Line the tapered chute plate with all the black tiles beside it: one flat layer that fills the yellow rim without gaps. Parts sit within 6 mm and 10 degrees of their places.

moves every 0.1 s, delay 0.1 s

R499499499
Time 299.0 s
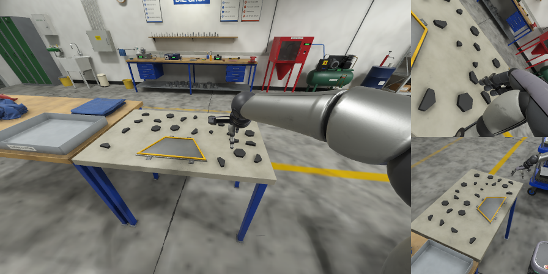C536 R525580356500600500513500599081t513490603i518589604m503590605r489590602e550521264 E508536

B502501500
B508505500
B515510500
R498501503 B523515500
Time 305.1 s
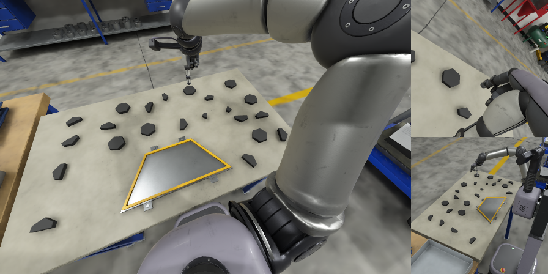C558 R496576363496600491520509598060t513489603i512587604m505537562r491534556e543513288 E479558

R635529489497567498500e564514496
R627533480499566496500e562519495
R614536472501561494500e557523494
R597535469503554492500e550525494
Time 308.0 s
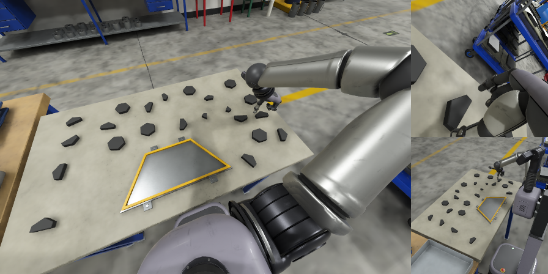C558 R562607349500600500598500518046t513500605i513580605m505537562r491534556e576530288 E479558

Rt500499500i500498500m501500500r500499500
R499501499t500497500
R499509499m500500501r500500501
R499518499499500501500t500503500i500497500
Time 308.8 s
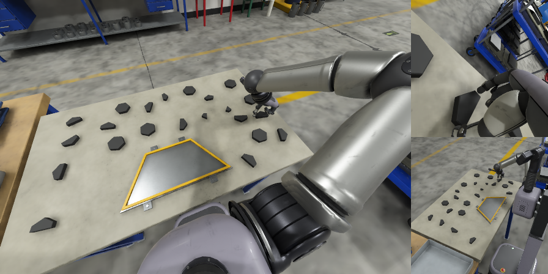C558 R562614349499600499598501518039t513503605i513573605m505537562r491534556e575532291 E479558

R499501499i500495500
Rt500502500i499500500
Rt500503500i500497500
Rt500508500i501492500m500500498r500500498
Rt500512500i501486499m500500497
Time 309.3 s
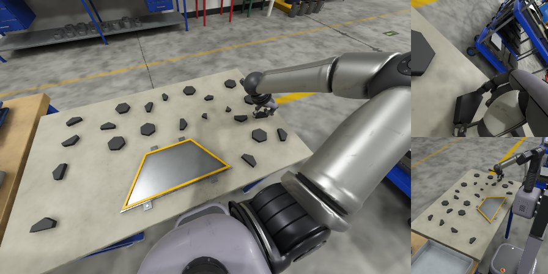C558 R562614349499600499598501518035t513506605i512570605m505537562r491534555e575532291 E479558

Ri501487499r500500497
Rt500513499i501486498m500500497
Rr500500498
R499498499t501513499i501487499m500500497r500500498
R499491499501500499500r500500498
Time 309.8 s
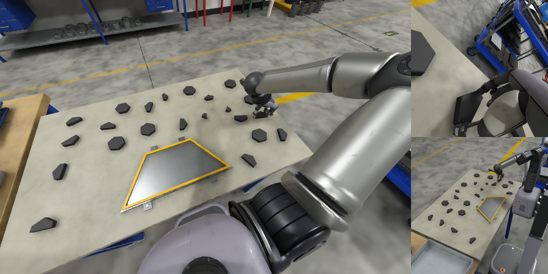C558 R562614349499600499598501518034t512506605i513569605m505537557r491534552e575532291 E479558

R497483499e502496494
R488475499500499501500m500500498r500500498
R474471498499498504500
R453474497498496508500
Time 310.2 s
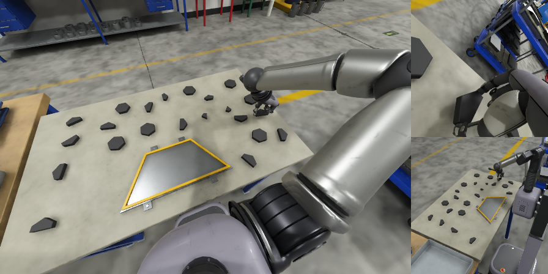C558 R559608349498600499598502519034t513506605i512569605m505537555r491534549e575530289 E479558

R434480495498492511500m500500498r500501498e483491507
R421486492497485512500e480493510
R416490488496476511500e479494511
R416492484496465509500e480494509
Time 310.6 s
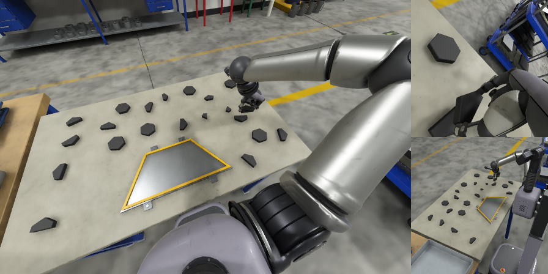C558 R537603347487599495594513532034t513506605i512569606m505537553r491535548e569527292 E479558

R418494480496455507500m500501499r500501499e482495508
R426496477497447505500e488496505
R434498475498443503500e492499504
R444500475500441501500e498501503
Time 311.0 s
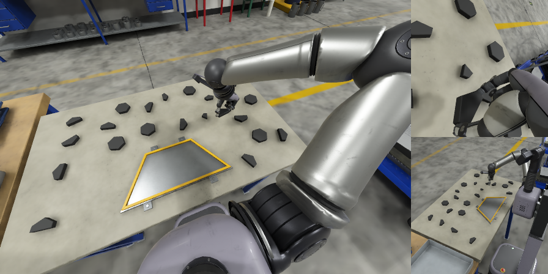C558 R513602340487598484565520573035t513506605i512569606m505538552r491536547e564525294 E479558

R450501475501440500500e502504503
R456502475503439500500
R460502475504439500500
R463503474504439501500
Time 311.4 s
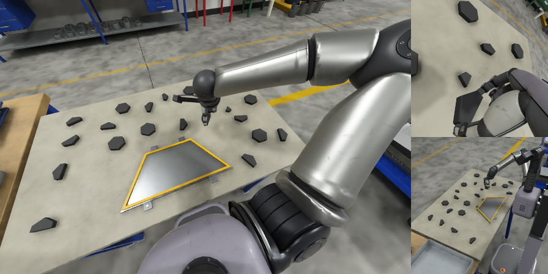C558 R498602333499598482507518598035t513506605i512569606m505538552r491536547e564526295 E479558

R466503474504440502500e513514505
R468504474504440502500e514518507
R470503475505440503500e514520509
R471504475505440504500e512522510
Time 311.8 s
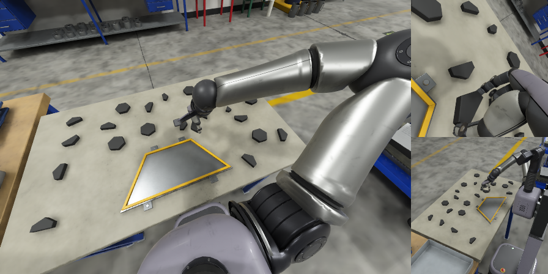C558 R488604325508599488445514583035t513506605i512569605m505538552r491536547e567530296 E479558

R472504475504440505500e510523512
R474504475503440506500e507526515
R475504476502441507500e503529518
R475504477501441507500e498533522
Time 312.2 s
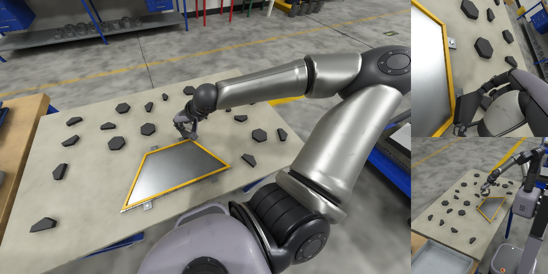C558 R480605317508600497406509533035t513506605i512569606m505538552r491536547e569538301 E479558

R476504478500442507500
R479503480500448507500
R483502483499458506500
R488501489499472505500
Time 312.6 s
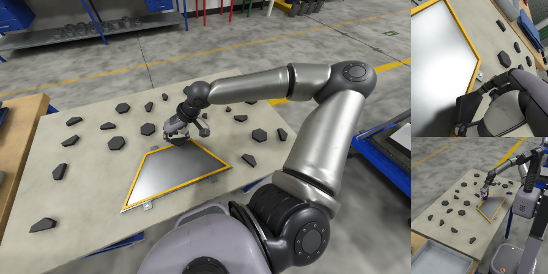C558 R473606311502600500403502476035t513506605i512569606m505538552r491536547e566547308 E479558

hold
R497500497
hold
hold
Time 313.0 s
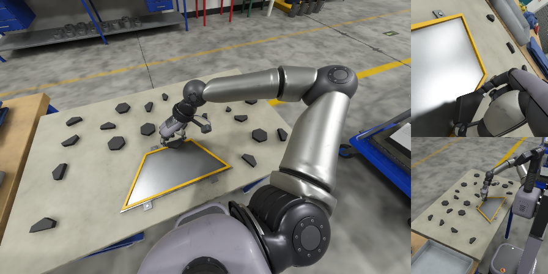C558 R472606310500600500407499463035t513506605i512569606m505538552r491536547e564549310 E479558

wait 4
R500500499
hold
hold
hold
R500502498501499499500t499513499
R501504496502498499500
R501507496
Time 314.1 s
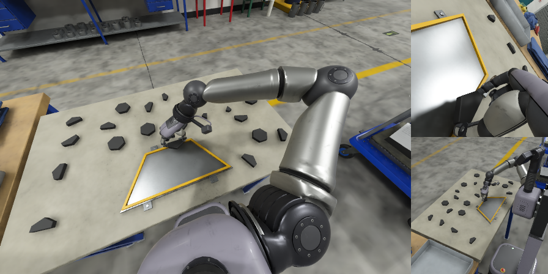C558 R472607309500600500407500463034t512506605i512569606m505538552r491536547e564549310 E479558

R501509497501499499500
R500511499
R500512499
R499509500t502513499
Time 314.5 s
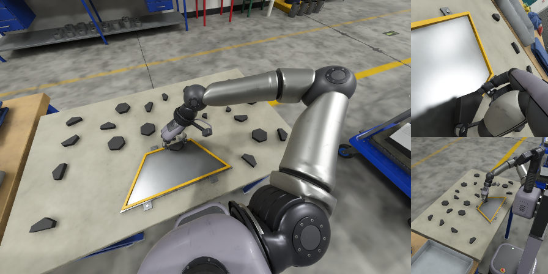C558 R473611309501600501408501462034t511506605i512569606m505538552r491536547e564550310 E479558

R499506500t501509500i501490499
Rt500503500i500497500
R499501500t499499500i500501500
Rt500498500i500502500
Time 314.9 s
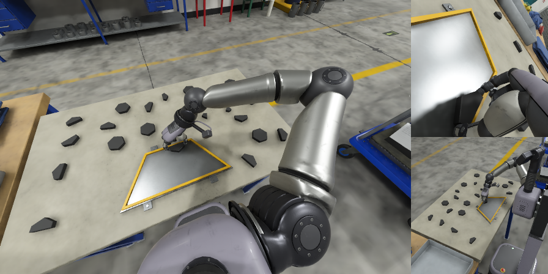C558 R473612309501600501408501462037t511505605i512570605m505538552r491536547e564550310 E479558

Rt500497500i500503500
Rt500496500i500504500
Ri500504500
Rt500499500i500504500m500499504r500499504
Rt501501500m500500505
Rt501501500m500500505r500499504
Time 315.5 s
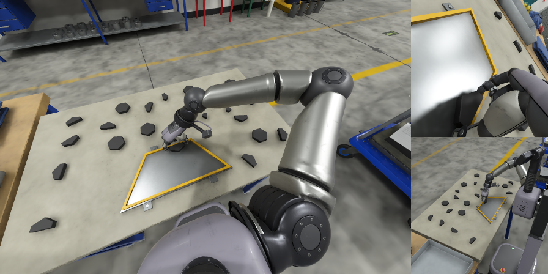C558 R473612309501600501408501462043t511501605i512576606m505537554r491535549e564550310 E479558

Rm500500505r500499505
Rm500500504
Rm500499504r500499504
Rr500500502
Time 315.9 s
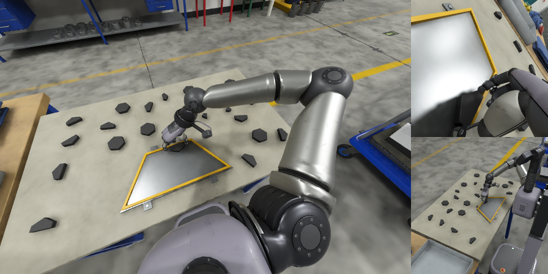C558 R473612309501600501408501462042t512502605i512577606m505537560r492534554e564550310 E479558

hold
R499498499t500498500i500502500
R499492499
R498484501500501500500
R494480507499508503500
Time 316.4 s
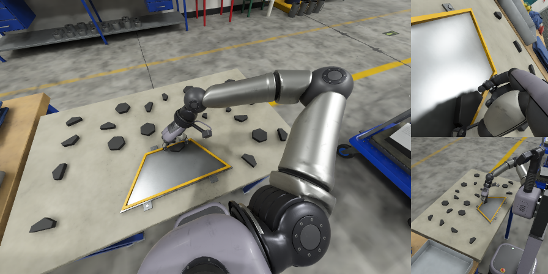C558 R473611309501600501408501462044t512500605i512578606m505536562r492534556e564550310 E479558

R488479516499518505500
R479482529498533510500e501488495
R472486539499544513500
R472490538500543512500
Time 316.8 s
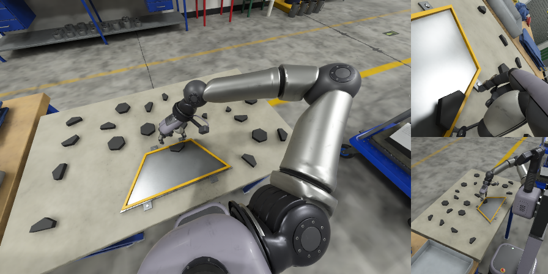C558 R468605315495600500402495483045t512500605i512578606m505536562r492534556e564546308 E479558

R475492532501537510500e472453486
R480494527501531508500
R483495524501528506500e459450479
R482497526501530504500e463471490
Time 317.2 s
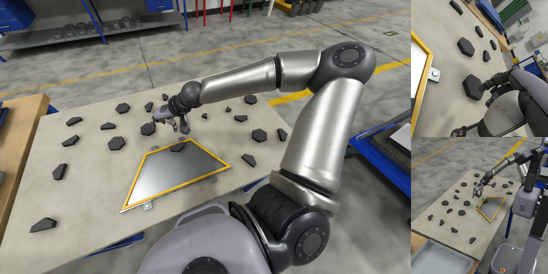C558 R460603326485599505404485524045t512500605i512578606m505536562r492534556e554531304 E479558

R474497535501540503500e463495506
R466499546501551502500
R459500554500559500500
R456503556497561498500
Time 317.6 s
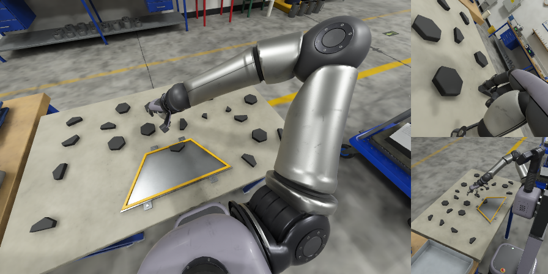C558 R453603338488599511423484562045t512500605i512578606m505536562r492534556e539530306 E479558

R457507554493560497500
R460510549490556496500e413535502
R466511541489549497500e424545501
R473511531489539498500e437545497
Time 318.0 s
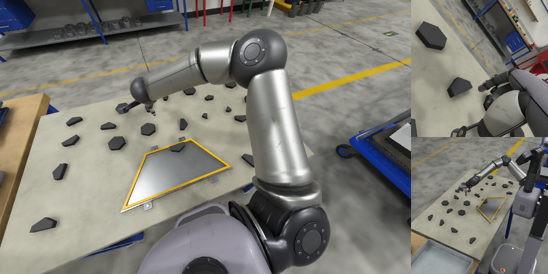C558 R441605356498600509475491597045t512500605i512578606m505536562r492534556e512539308 E479558

R484508518492525500500e459532497
R492504507495513500500e478518497
hold
hold
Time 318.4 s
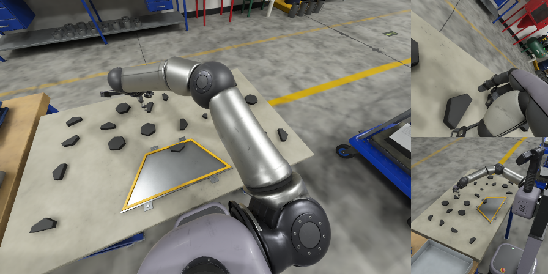C558 R435608362500600500503500600045t512500605i512578606m505536562r492534556e502547307 E479558

hold
hold
R500509500
R500518500t500503500i500497500
R500521500t500504500i500496500
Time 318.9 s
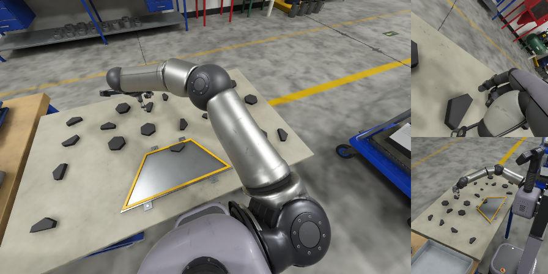C558 R435609362500600500504500600045t512500605i512578606m505536562r492534556e501548307 E479558

R500516500t500504500
R500509500t500504500i500496500
Rt500504500i500496500
Ri500496500
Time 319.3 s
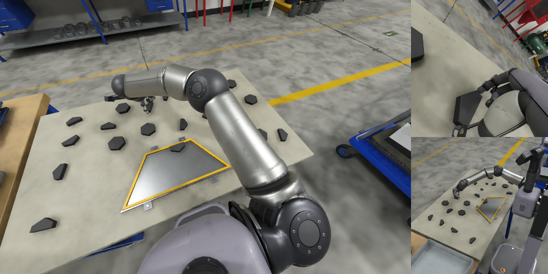C558 R435614362500600500504500600038t512505605i512573606m505536562r492534556e501550307 E479558

Rt500503500i500496500
Rt500501500i500499500
Rt501506500i501494500m500500499r500500499
Rt501511500i501489500m500500497r500500497
Rt501513499i501488499
Rt501513499i501487499m500500497
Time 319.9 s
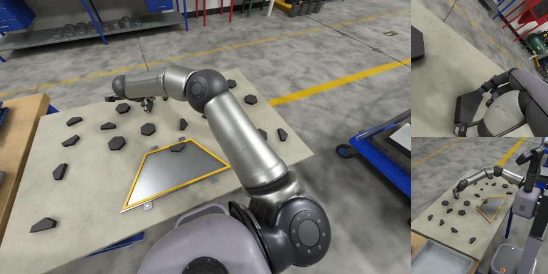C558 R435614362500600500504500600033t513507605i513570606m505536559r492534553e501550307 E479558

Rm500500497r500500498
Rr500500498
Rt500513499m500500497r500500498
hold
Rm500500498r500500498
Rm500500498
hold
Rm500501498r500501498
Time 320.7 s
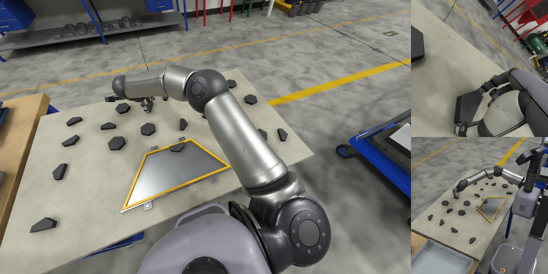C558 R435614362500600500504500600033t512507605i513570606m505537554r492534549e501550307 E479558

hold
hold
R500491498500500501500
R501483497500499501500t501513499r500501499
R504474490500492501500
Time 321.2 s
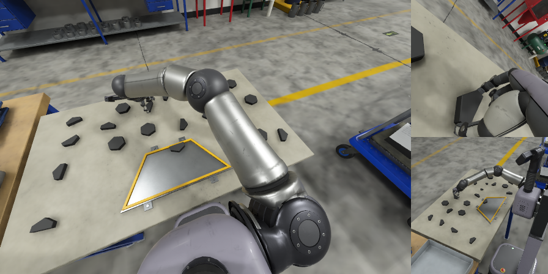C558 R435613362500600500503500600034t512507605i513570606m505538553r492535547e501548307 E479558

R508471480499482500500e531473503
R515474465498467499500e550468507
R520481452496454499500
R523487442496445499500
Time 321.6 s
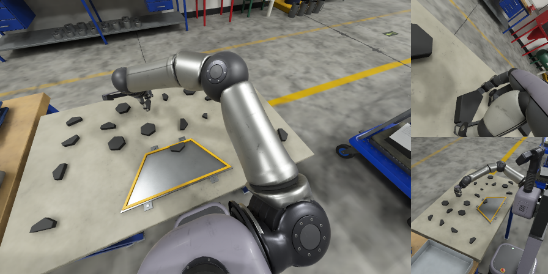C558 R439605354501600498475502597034t513508605i513570606m505538553r491536547e514539309 E479558

R524491438495441498500e568489508
R524494436496440497500e563501509
R524496436496439497500e557511509
R524499436497439496500e549518509
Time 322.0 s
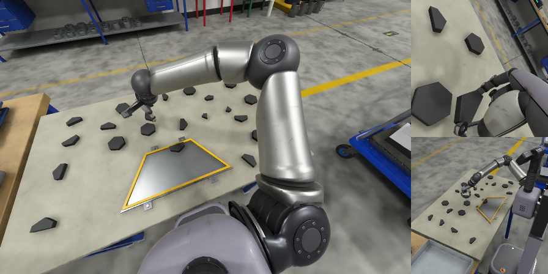C558 R447603334506600496422507563034t513508605i513570606m505538553r491536547e534537311 E479558

R524502436498439496500e540523509
R524504435499439496500e530526509
R524506437499440496500e522524508
R521506444499447496500e513521507
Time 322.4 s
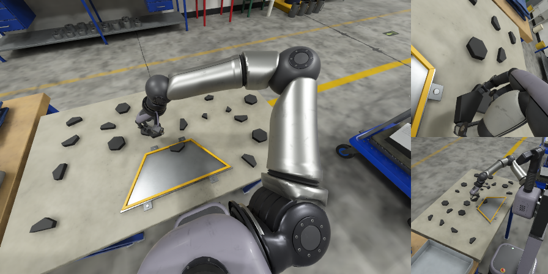C558 R454604315512599501401512502034t513508605i513570606m505538553r491536547e545544314 E479558

R517506454499456496500e506517506
R511504470499471497500
hold
R502501493
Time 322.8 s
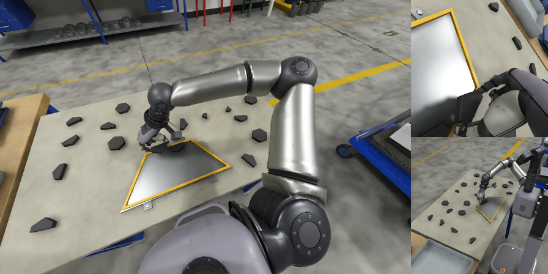C558 R459605304514599506408515465034t513508605i513570606m505538553r491536547e547548315 E479558

R500500497500498500500
hold
hold
R499505500
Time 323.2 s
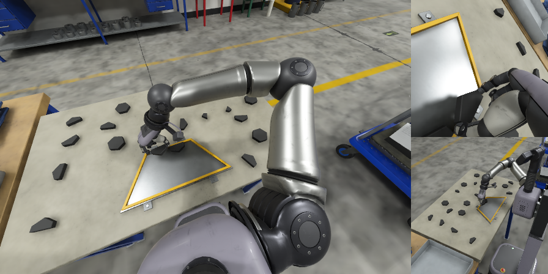C558 R459606303514599506408515463034t513508605i513570606m505538553r491536547e546548315 E479558

R499511500500501500500
R499514499
R499514499
R500510500
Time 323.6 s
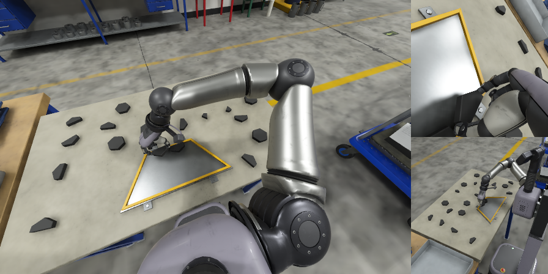C558 R459609303514599506408515464034t513508605i513570606m505538553r491536547e546549316 E479558

R500506501t501510499i500490499
Rt500503500i500497500
R500501501t500499500i500501500
Rt500498500i501502500
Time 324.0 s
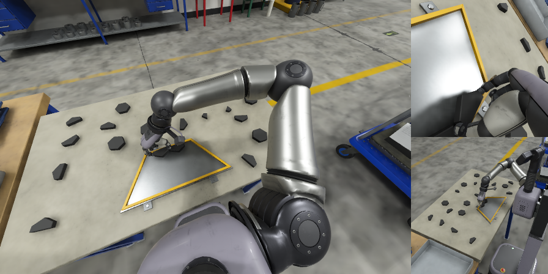C558 R459611304514599506408515464035t513507604i513571606m505538553r491536547e546550316 E479558

Rt500497500i500503500
Rt500496500i500504500
Rm500500502r500499502
Rm500500505r500499504
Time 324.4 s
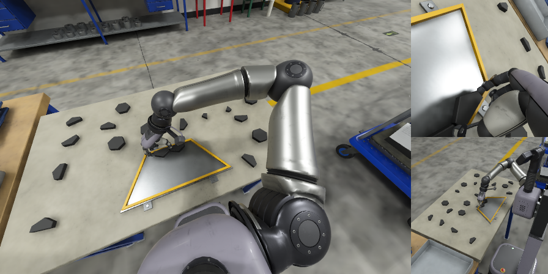C558 R459611304514599506408515464041t512503605i513575606m505538553r492536547e546550316 E479558

R500498499t500497500i500503500m500498506r500498506
R500493499m500499506r500499505
R500488499m500500505r500499504
R499484499r500500503
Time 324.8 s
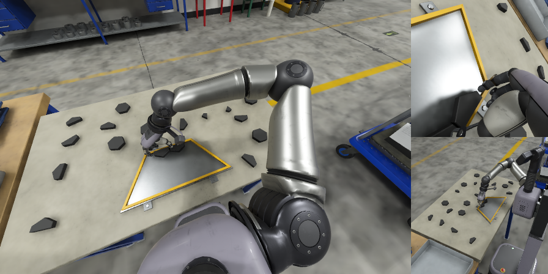C558 R459610304514599506408515464045t513500604i513578606m505536560r492534553e546549316 E479558

R499484499
R499487499m500500501
hold
hold
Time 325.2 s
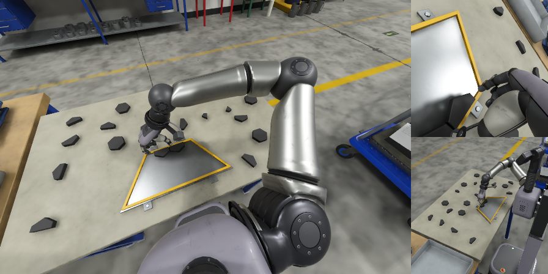C558 R459605304514599506408515464045t513500604i513578606m505537562r492534555e547548315 E479558

hold
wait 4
R499501500
hold
hold
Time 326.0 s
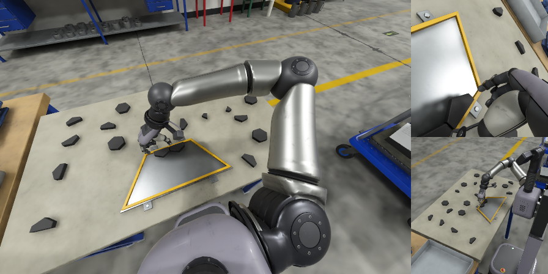C558 R459605304514599506408515464045t513500604i513578606m505537562r492534555e547548315 E479558

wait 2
Ri500501500m500500501
Rt500498500i502504500m500501510
Rt500494500i504507500m499512529
Rt500491499i505509499m499531539
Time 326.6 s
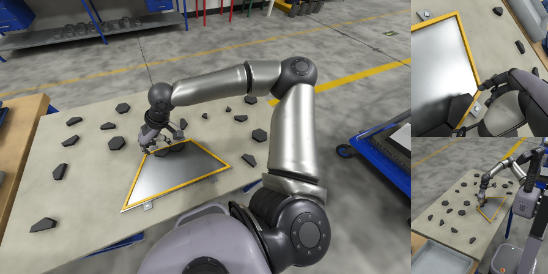C558 R459606304514599506408515464050t512497605i514583606m505537574r492534555e547548315 E479558

Rt500492499i505507499m500548532
Rm501538515
Rm501523502
Rm501511499
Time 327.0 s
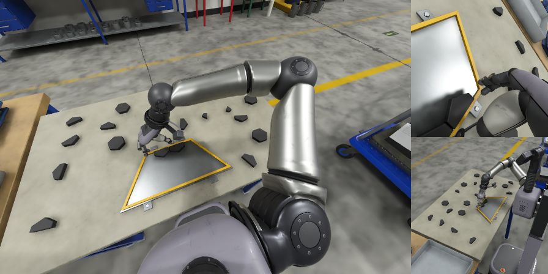C558 R459606304514599506408515464081t512490603i519588605m505583606r492534555e547548315 E479558

hold
hold
hold
R499498510500503500500t500507502i501497501m500497500
R497497523500507501500t500516502i501488501m500488500e502506502
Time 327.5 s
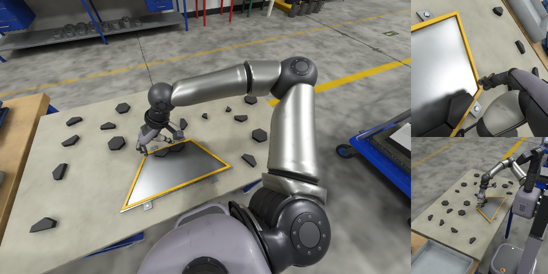C558 R459606304514599506408515464081t512490603i519588605m505589605r492534555e547548315 E479558

R495495544500514502500t500515501
R493494561499519503500i500491499m500489500
R492494573499523504500t500507499i500493499m500488500
R491496578500525505500i500491500m500489500e493508504
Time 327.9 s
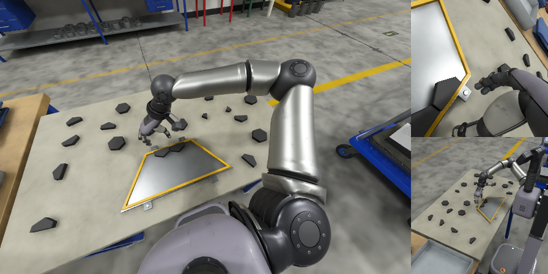C558 R457604318513599503403513478057t513505605i520575606m505576605r492534555e547550316 E479558

R490498580500526505500t500506500i500495500m500495500e488510505
R490499580501526505500i500495500m500496500e482511506
R491502580501525505500t500505500i500499500
R491504579502525505500t500502500i500498500
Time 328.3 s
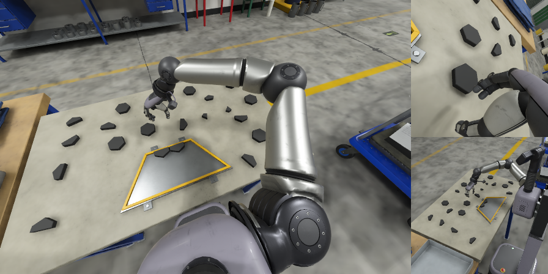C558 R454604343508600499400508505043t513511605i520567606m505567605r492534555e542553317 E479558

R491507579502525505500t500503500i500497500m500498500
R491508577502525504500t500499500i500499500m500500499
R492508568502522504500t500499500m500501500
R493507555502518503500m500501500
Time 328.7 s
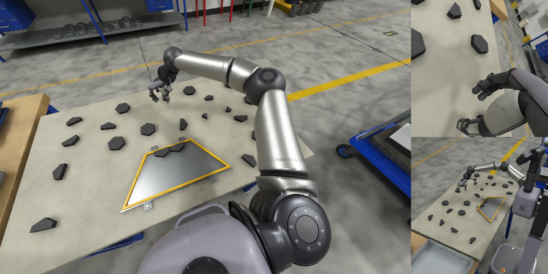C558 R452606368503600498405503532039t513513605i520565606m505566605r492534555e531558319 E479558

R495504534502512502500
R497501517
hold
hold
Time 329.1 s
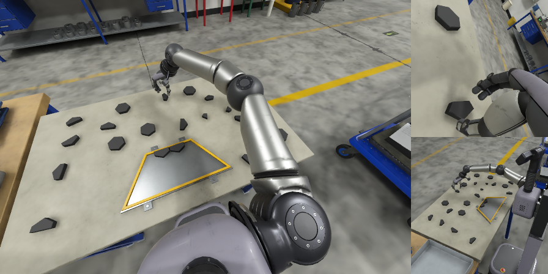C558 R451608379501600499410501544041t512512605i520566606m505566605r492534555e524560318 E479558

R499499500
hold
hold
R499509499501499500500
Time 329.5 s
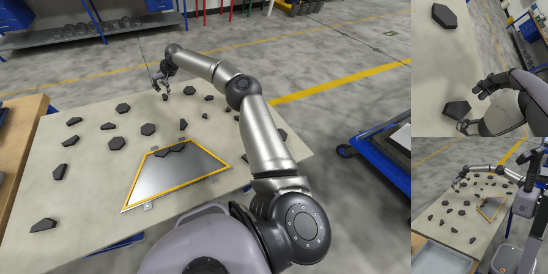C558 R450608380500600500410500544041t512512605i520566606m505566605r492534555e524561318 E479558

R500518499501498501500t500504500i500495500m500496500
R500520499500497500500t500505500i500494500m500495500
R500516499t500505500m500495500
R500508499500499500500t500505500i500494500m500495500
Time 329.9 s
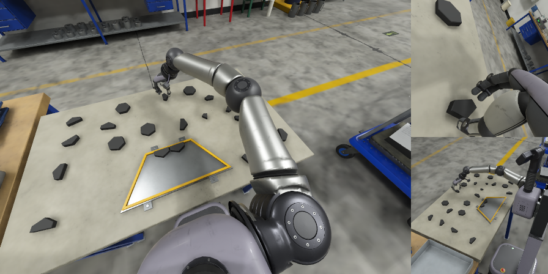C558 R450613380500600500409500542033t513516605i520561606m505563605r492534555e524563319 E479558

Rt500505500i500494500m500495500
R500501499i500494500m500495500
Rt500499500i500494500m500500499
Rt500504499i499498499m500498499
